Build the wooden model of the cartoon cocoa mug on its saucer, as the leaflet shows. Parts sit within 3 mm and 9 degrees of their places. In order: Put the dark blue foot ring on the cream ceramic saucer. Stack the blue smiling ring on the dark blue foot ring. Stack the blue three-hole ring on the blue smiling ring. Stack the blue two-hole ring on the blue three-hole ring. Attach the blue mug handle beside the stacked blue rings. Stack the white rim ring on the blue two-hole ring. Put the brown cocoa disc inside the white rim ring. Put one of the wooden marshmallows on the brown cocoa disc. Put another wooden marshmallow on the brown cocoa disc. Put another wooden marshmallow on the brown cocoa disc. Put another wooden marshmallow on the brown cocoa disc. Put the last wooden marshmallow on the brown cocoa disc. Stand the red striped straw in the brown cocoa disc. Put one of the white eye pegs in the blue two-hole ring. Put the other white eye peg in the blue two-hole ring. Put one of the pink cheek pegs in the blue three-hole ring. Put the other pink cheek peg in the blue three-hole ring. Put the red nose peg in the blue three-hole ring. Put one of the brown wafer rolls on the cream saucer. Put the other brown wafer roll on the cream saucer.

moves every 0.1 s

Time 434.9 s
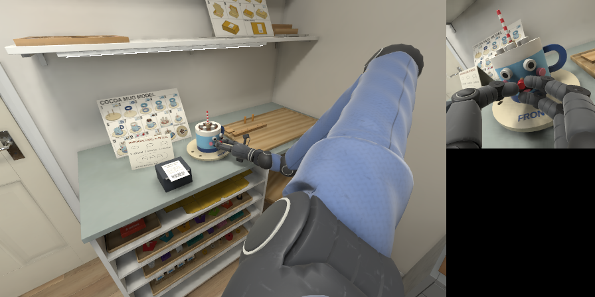C532 R498623460422505563558544569002t500486659i515515660m485507659e613524388 E440532

R498498501
R499498500
hold
Rt500503498i500497499
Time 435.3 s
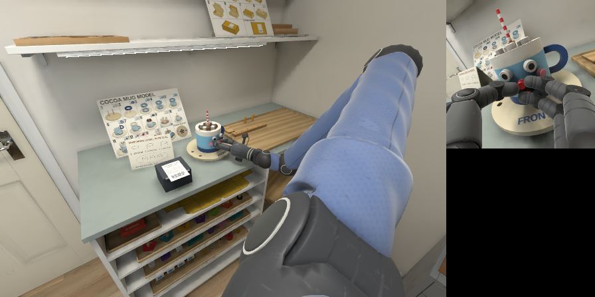C532 R497623460422505563558544569002t500486659i515515660m485507659e613524388 E440532

hold
R500499499
R498500501
R497499502
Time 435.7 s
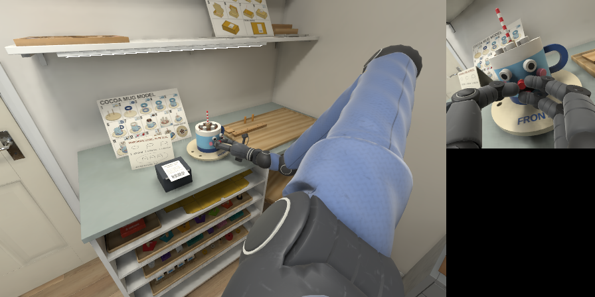C532 R497623460422505563558544569002t500486658i515515661m485507659e613524388 E440532

R498498501
R498498500
R498498501
hold
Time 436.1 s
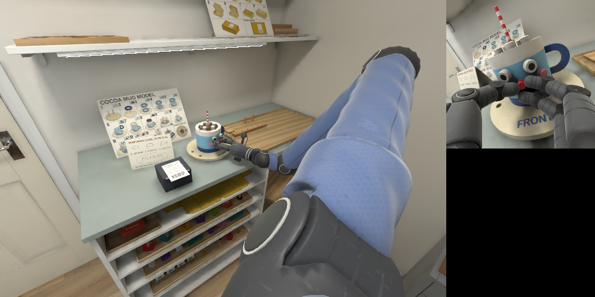C532 R496624462422505563558544569002t500486658i515515661m485507659e613525388 E440532

hold
hold
Rt500501499i500498499
Rt500499500i500501500
Rt500498500i500502500m500502500
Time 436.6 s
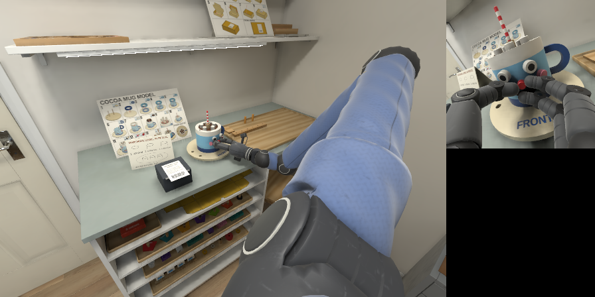C532 R496623462422505563558544569003t500486658i515516661m485507659e613525388 E440532

Rt500497500i500503500m500504500
Rt500496500i500504500m500505500
Rm500504500
Ri500500499m500507501
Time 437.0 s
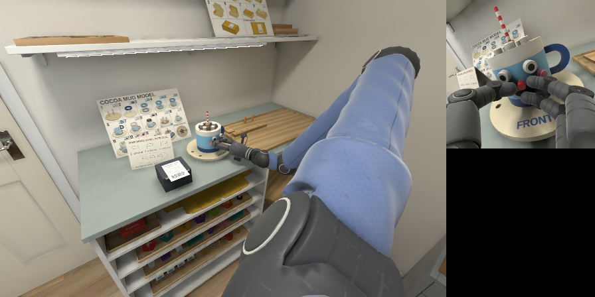C532 R496623462422505563558544569010t500482658i515519661m485511659e613525388 E440532

hold
Ri500498499m500505501
hold
R506498493
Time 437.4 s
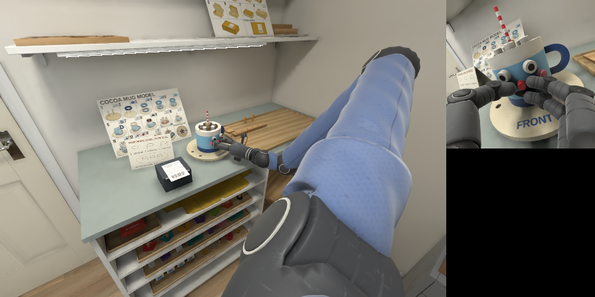C532 R496623462422505563558544569014t500481658i515518660m485517660e613525388 E440532

R515498485
R521499480
R521499480
R515499486
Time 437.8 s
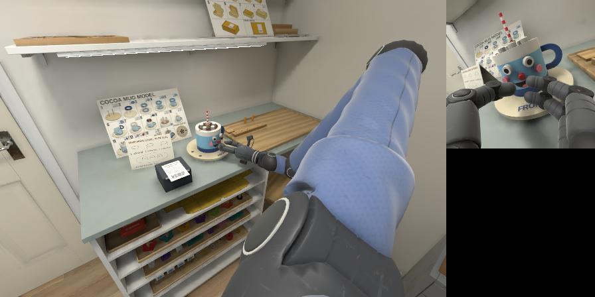C532 R502623456422505563558544568014t500481658i515518660m485517660e614521386 E440532

R507499493
hold
hold
R499498500
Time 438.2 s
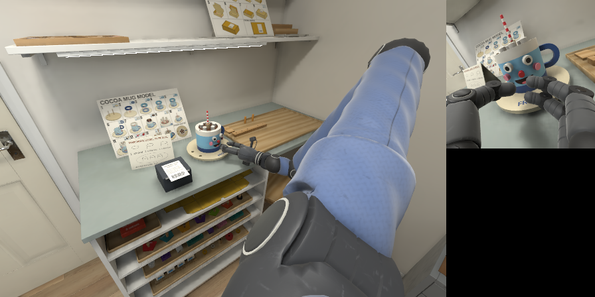C532 R505623454422505563558544569014t500481658i515518660m485517660e614520386 E440532

R498498504
R496499510
R495499514
R495498515
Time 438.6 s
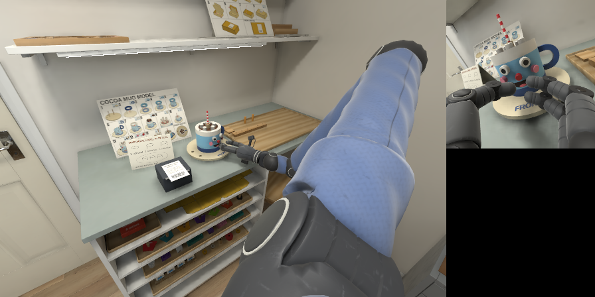C532 R503624458422505563558544569014t500481658i515518660m485517660e613522387 E440532

R495498513
R496498511
R498498506
hold
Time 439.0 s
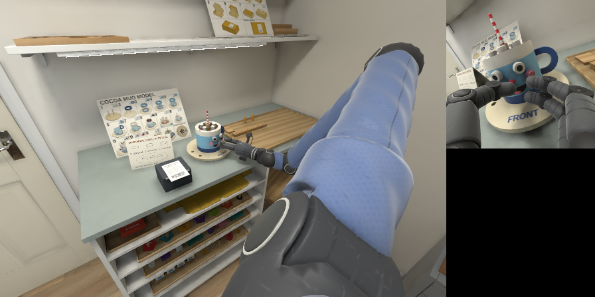C532 R502624463422505562558544569014t500481658i515518660m485517660e613523387 E440532

hold
hold
R500499499
hold
R500500499
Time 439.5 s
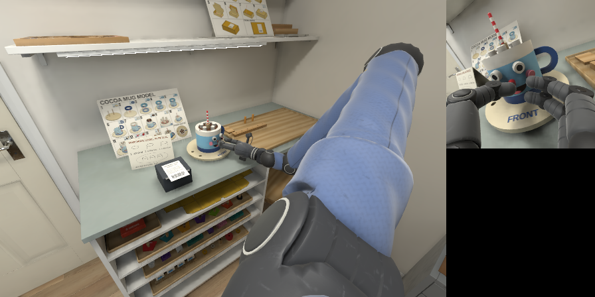C532 R502624463422505563558544569014t500481658i515518660m485517660e613523387 E440532

hold
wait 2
R499498499
R498498501
R497498502
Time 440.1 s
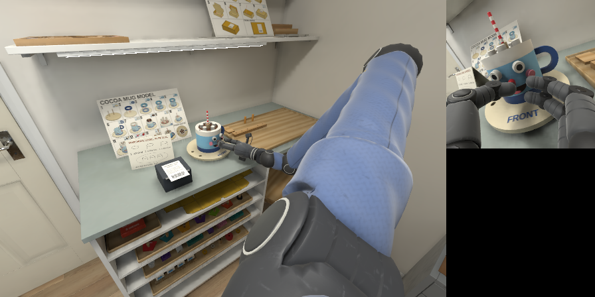C532 R501624463422505563558544569014t500481658i515518660m485517660e613523388 E440532

R496498503
R498498501
R501498498
hold
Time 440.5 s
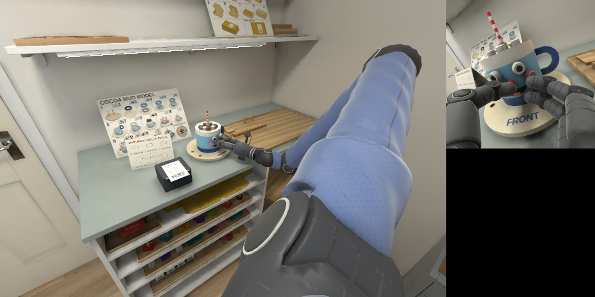C532 R500624464422505562558544569014t500481658i515518660m485517660e613524388 E440532

R500498499
hold
hold
hold
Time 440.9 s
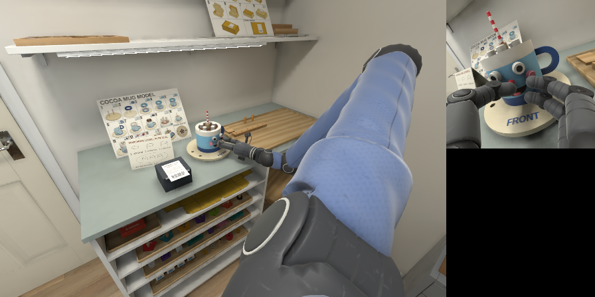C532 R500624464422505562558544569014t500481658i515518660m485517660e613524388 E440532

R503499496
R505499494t500500501
R504498495
hold
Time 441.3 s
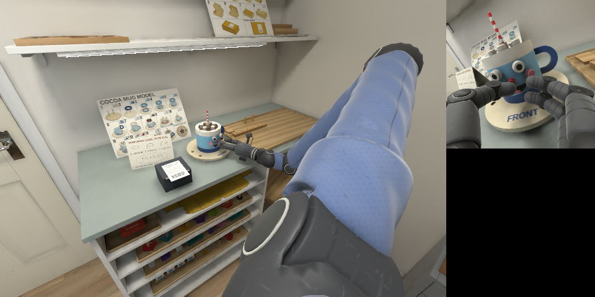C532 R502624463422505563558544569014t500481659i515518660m485517660e613523388 E440532

hold
hold
R503498494
R505498490
R504498492
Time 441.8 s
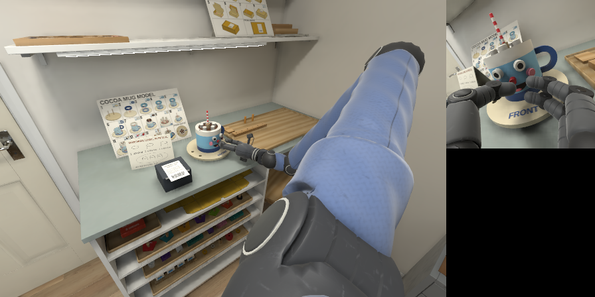C532 R503624461422505563558544569014t500481659i515518660m485517660e613522387 E440532

R502498496
hold
R500498499
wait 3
R500497499
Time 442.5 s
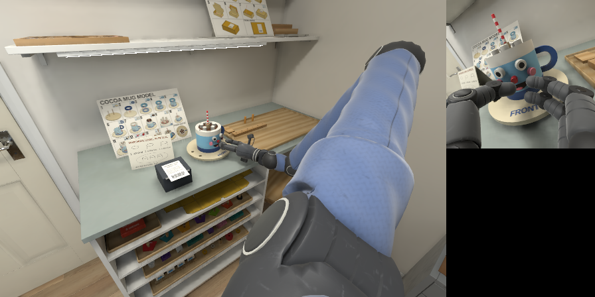C532 R503624460422505563558544569014t500481659i515518660m485517660e613522387 E440532

hold
hold
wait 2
R499498500
R497498502
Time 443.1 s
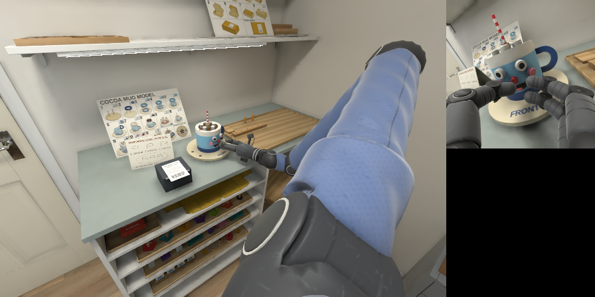C532 R503623461422505563558544569014t500481659i515518660m485517660e613522387 E440532

R496498502
R496498502
R497498502
R497498502
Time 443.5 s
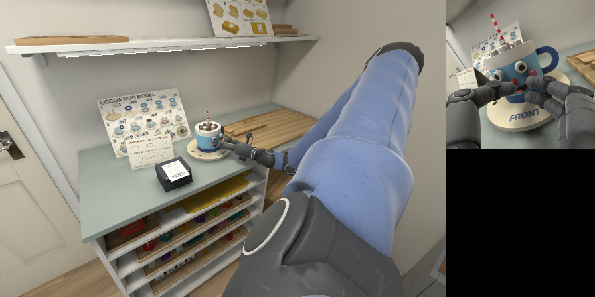C532 R501623462422505563558544569014t500481659i515518660m485517660e613523387 E440532

R497499501
R497499501
R497498502
hold
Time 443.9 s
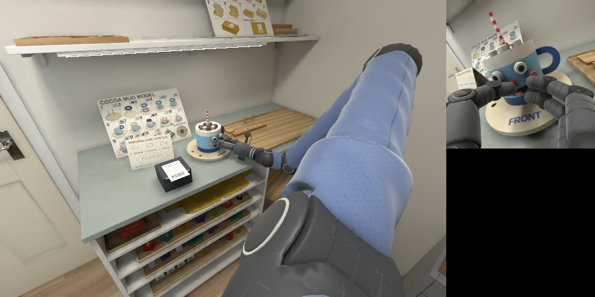C532 R500624463422505562558544569014t500481659i515518660m485517660e613523388 E440532

R500498498
hold
hold
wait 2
Rt500500499
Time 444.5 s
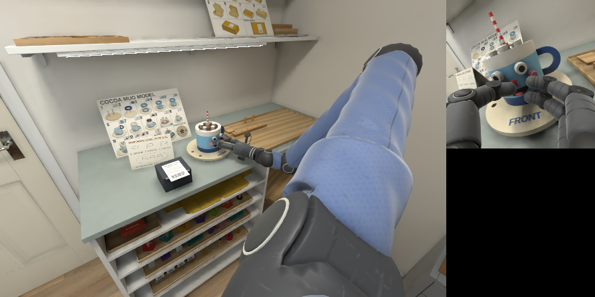C532 R500623463422505563558544569014t500481659i515518660m485517660e613523388 E440532

hold
R502498497
R505498495
R505498494
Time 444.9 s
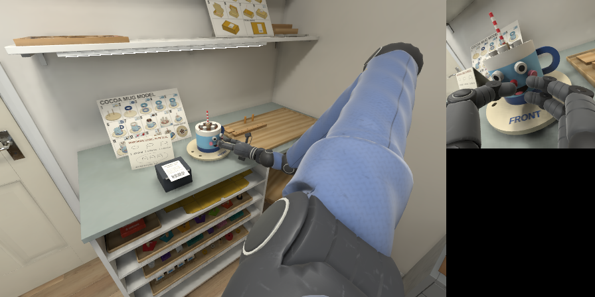C532 R501623463422505563558544569014t500481658i515518660m485517660e613523387 E440532

Rt500500501
hold
hold
R508496506496501499500t500496500i500503500m500504500
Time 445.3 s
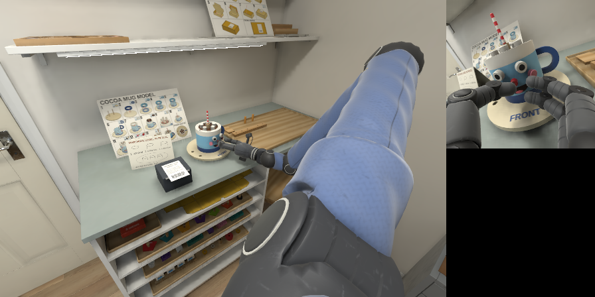C532 R502623462422505563558544569014t500481659i515518660m485517660e613522387 E440532

R518493515491502496500
R531492525485503493500
R541492533480504490500
R548492540477506488500
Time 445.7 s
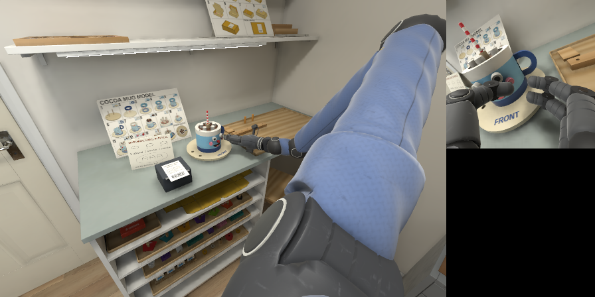C532 R511622470425521563563550559021t500477659i515521660m485521660e613506379 E440532

R551493543475508487500
R550495544475510487500
R550495545475511486500
R549496544476512485500
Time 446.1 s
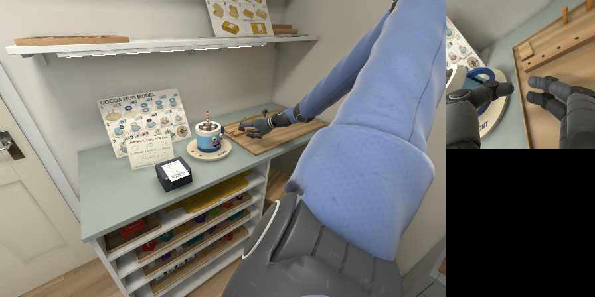C532 R532622490439555557578554532021t500477659i515521660m485521660e605488374 E440532

R548496543477512485500
R544497540480512486500
R541498538482512487500e468508528
R536499533484511488500e470515530
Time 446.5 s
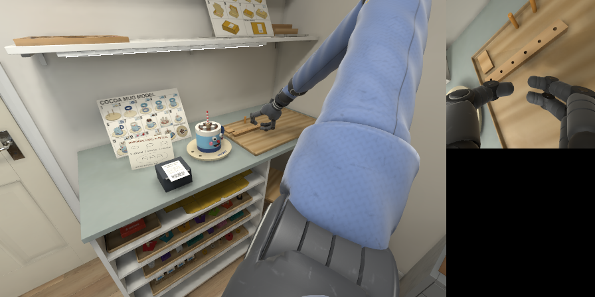C532 R552622508461582543591542502021t500477659i515521660m485521660e592485381 E440532

R532500528486510488500e469518531
R530501525488510489500
R527500524490509490500e473527531
R523501520492507491500e479531529
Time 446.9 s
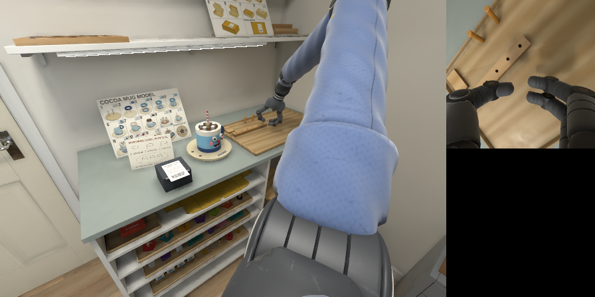C532 R568623523483595528595523479021t500477659i515521660m485521660e580491392 E440532

R520502516493506492500e481531526
R519502515494506493500e480534528
R518502515494506493500e478537528
R517504513494505493500e476538526
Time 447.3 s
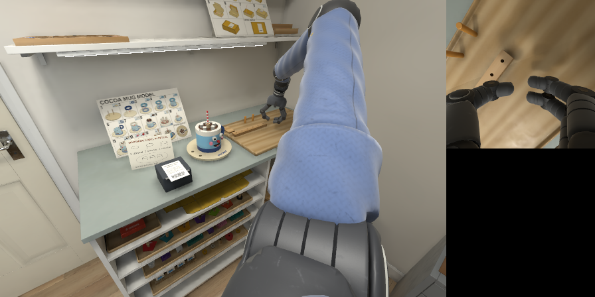C532 R575623530494598520594512469021t500477659i515521660m485521660e573501401 E440532

R515504511495504494500e477538525
R510503506497503496500e484530518
hold
R501498498
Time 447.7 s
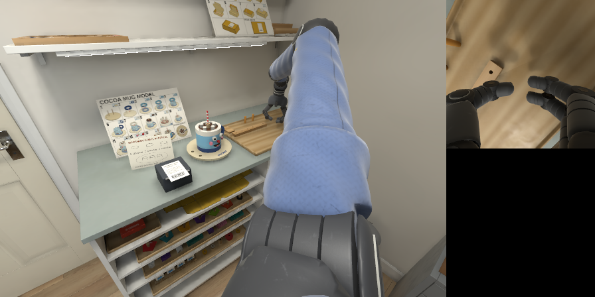C532 R581626534502599514593503463021t500477659i515521660m485521660e567509406 E440532

hold
hold
hold
hold
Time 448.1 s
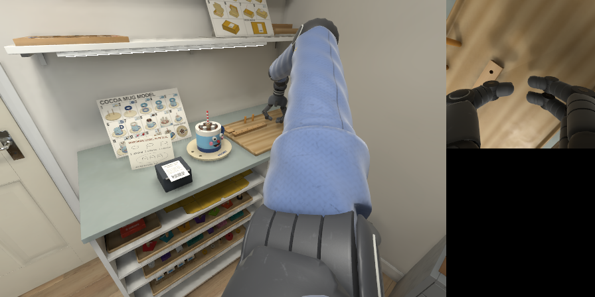C532 R581626534502599514593503464021t500477659i515521660m485521660e567509406 E440532

R500499498
hold
hold
hold
B499497504
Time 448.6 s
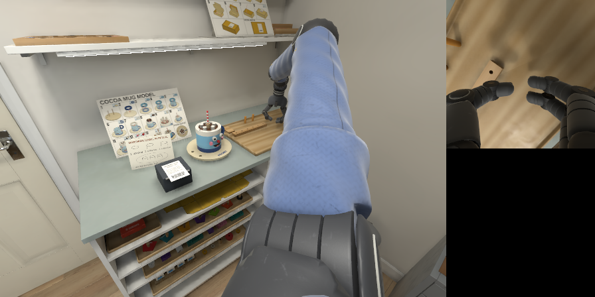C532 R581626534502599514593503464021t500477659i515521660m485521660e567509406 E440532

B495490514
B491482525
R501500500 B489476534
B488472540
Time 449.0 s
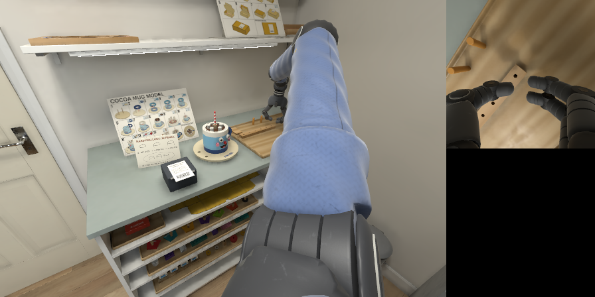C532 R581626535502599514593504464021t500477659i515521660m485521660e566510409 E440532

B487471540
B488473537
B491479530
B494487519
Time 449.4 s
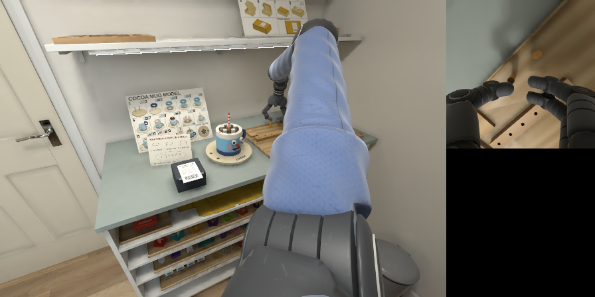C532 R580626534502599514593503464021t500477659i515521660m485521660e565509407 E440532

hold
hold
hold
hold
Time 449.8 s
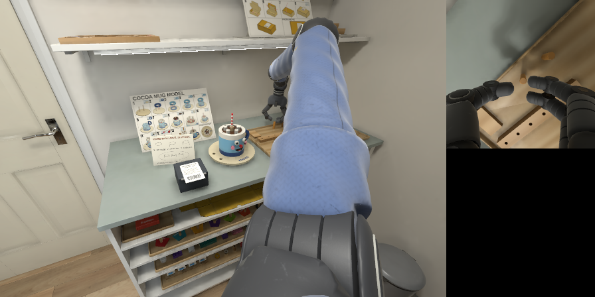C532 R581625534502599514593503464021t500477659i515521660m485521660e567509406 E440532

hold
hold
hold
hold
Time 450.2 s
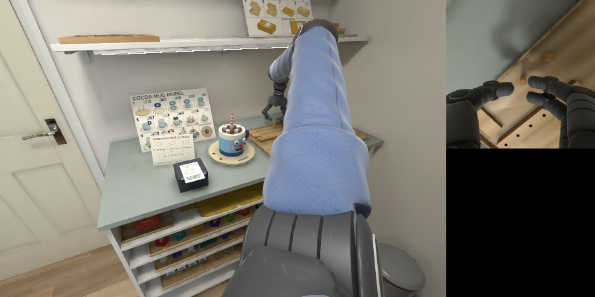C532 R581626535502599514593503464021t500477659i515521660m485521660e567510406 E440532

hold
hold
R502505498
R503511497500499499500
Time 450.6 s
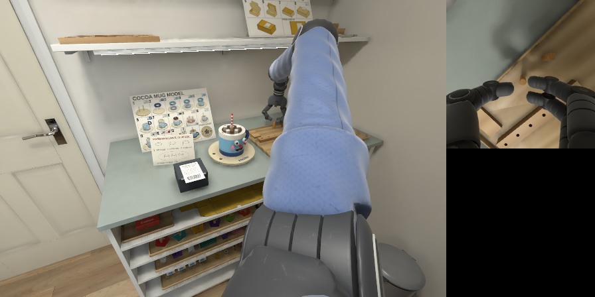C532 R581627535502599514593503464021t500477659i515521660m485521660e567510407 E440532

R503513497
R501508498501500500500
R500503498
hold
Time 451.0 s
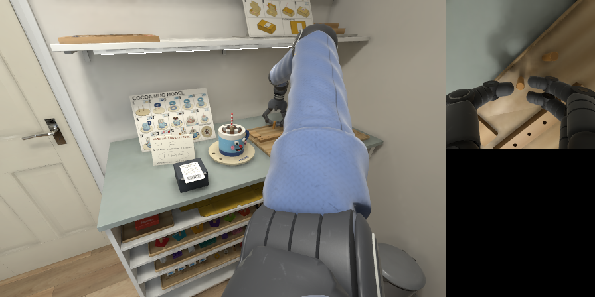C532 R582632534502599514593503464021t500477659i515521660m485521660e568512407 E440532

hold
hold
hold
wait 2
R500497497
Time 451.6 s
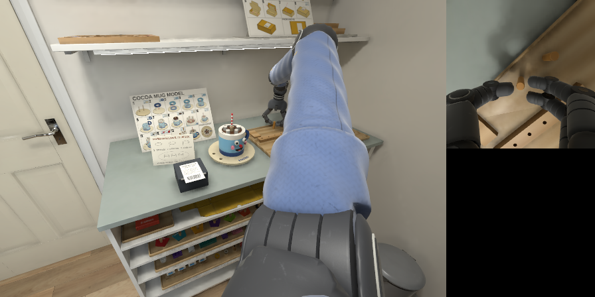C532 R582632534502599514593503464021t500477659i515521660m485521660e568512407 E440532

hold
hold
hold
R499498499
R498498499
